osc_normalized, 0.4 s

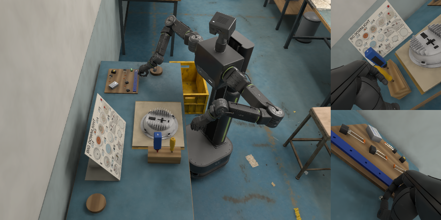R 362 -427 -3, 6 -4 -100, 81 -58 7, 0, tips 15 32 90, 16 44 92, 6 38 54, -8 35 48, -18 35 44. L 419 327 221, 0 0 -100, -91 42 0, 25, tips 13 -13 105, 13 -65 105, 5 -36 63, -8 -34 55, -18 -33 50. Base. Camera 1116 1035 1410, -38 -56 -74, -86 51 5

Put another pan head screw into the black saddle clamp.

[0.003, -0.003, 0.010, 0.000, 0.000, 0.000, 1.00, 0.000, 0.000, 0.000, 0.000, 0.000, 0.000, 0.000, 0.000, 0.000, 0.000, 0.000, 0.000, 0.000, 0.000, 0.000, 0.000, 0.000, 0.000, 0.000, 0.000, 0.000, 0.37, 0.000, 0.000, 0.000, 0.000, 0.000, 0.000, 0.000, 0.000, 0.000, 0.000, 0.000, 0.000, 0.000, 0.000, 0.000, 0.000, 0.000, 0.000]
